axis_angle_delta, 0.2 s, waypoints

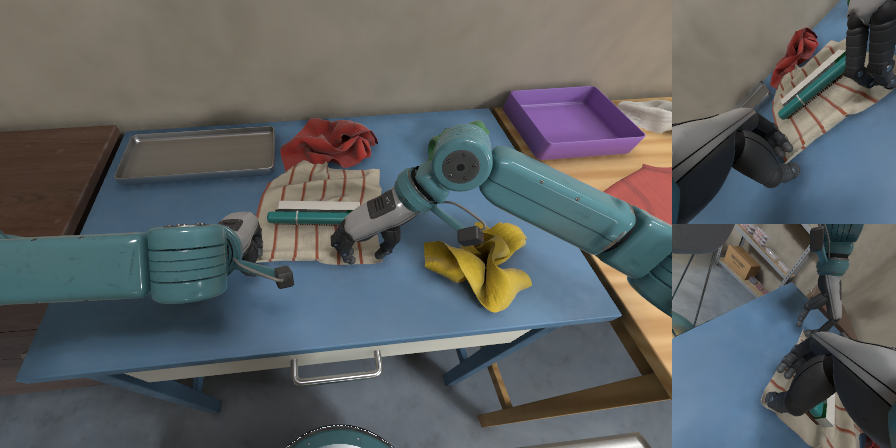R 439 -83 803, 0 1 -100, 1 100 1, 33, tips 15 23 124, 21 71 125, 4 71 125. L 446 102 803, 1 0 -100, -100 1 -1, 19, tips 15 -31 124, 21 -64 125, 4 -65 125. Base. Head -6 54. Camera 179 -7 1261, 58 -6 -81, -10 -99 0

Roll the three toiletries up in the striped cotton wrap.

right position: 0.0 0.0 -0.5; gripper: 3.4; thumb: 0.0 0.0 0.0; index: 0.0 0.0 0.0; middle: 0.0 0.1 0.0
left position: -0.1 0.0 -0.6; gripper: 2.2; thumb: 0.0 0.2 0.0; index: 0.0 -0.2 0.0; middle: 0.0 0.0 0.0
base: 0.0 0.0 0.0
